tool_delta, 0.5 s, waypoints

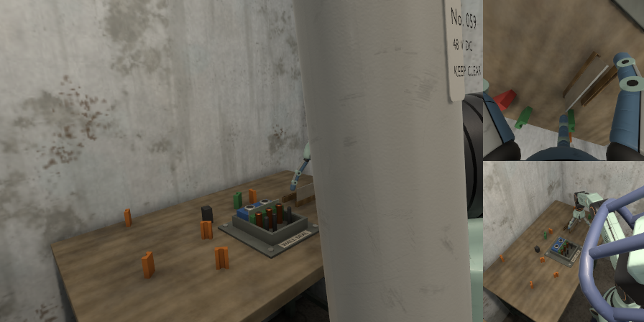R 236 324 936, 0 100 -1, -63 1 78, 142, tips 0 -111 126, 74 43 145, -74 43 145. Base. Camera 397, -1 24 97, 100 6 0

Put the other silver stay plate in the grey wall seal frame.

R500500511500500500500t500500500i494497501m506496501 B500500500
